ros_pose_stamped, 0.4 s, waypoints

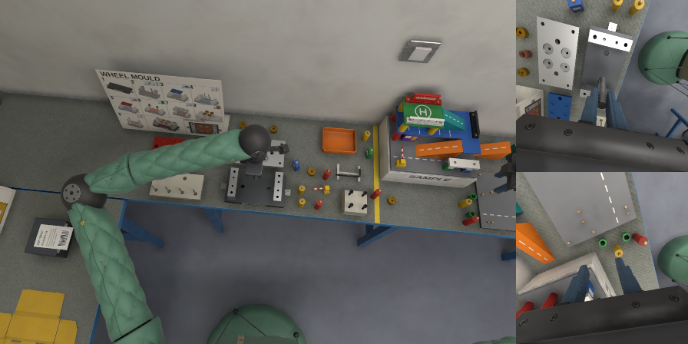R 643 -800 172, 0 0 -100, -96 28 0, 44. L 679 1 208, 0 0 -100, -99 10 0, 13. Base. Camera 280 -7 1248, 35 0 -94, 0 -100 0
right_pose: {position: {x: 0.6435, y: -0.8003, z: 0.1724}, orientation: {x: 0.602, y: -0.799, z: 0.000, w: 0.001}}
right_gripper: {position: 0.0437}
left_pose: {position: {x: 0.6790, y: 0.0007, z: 0.2077}, orientation: {x: -0.670, y: 0.742, z: 0.002, w: 0.001}}
left_gripper: {position: 0.0133}
base: {forward: 0.0000, left: 0.0000, turn_left: 0.000}

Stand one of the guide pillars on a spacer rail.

right_pose: {position: {x: 0.6435, y: -0.8001, z: 0.1722}, orientation: {x: 0.602, y: -0.799, z: 0.000, w: 0.001}}
left_pose: {position: {x: 0.6724, y: -0.0448, z: 0.1512}, orientation: {x: -0.670, y: 0.742, z: 0.000, w: 0.000}}
left_gripper: {position: 0.0000}
